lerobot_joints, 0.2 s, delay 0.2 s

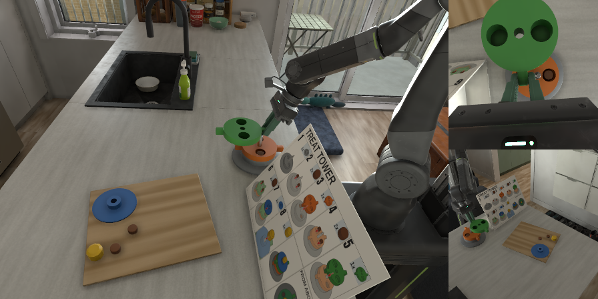R joints 32 16 110 25 36 -53, 394 -212 151, 43 3 -90, 6 -100 0, 17. Torso joints 527. Base. Camera 559 536 697, -3 -76 -65, -100 0 5
{"j1.pos": 31.7, "j2.pos": 15.7, "j3.pos": 109.6, "j4.pos": 24.6, "j5.pos": 36.2, "j6.pos": -53.1, "grip.pos": 16, "t1.pos": 526.9, "forward.pos": 0.0, "left.pos": 0.0, "turn_left.pos": 0.0}

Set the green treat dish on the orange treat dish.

{"j1.pos": 42.5, "j2.pos": 11.7, "j3.pos": 112.8, "j4.pos": 26.6, "j5.pos": 39.5, "j6.pos": -60.8, "grip.pos": 0, "t1.pos": 526.9, "forward.pos": 0.0, "left.pos": 0.0, "turn_left.pos": 0.0}
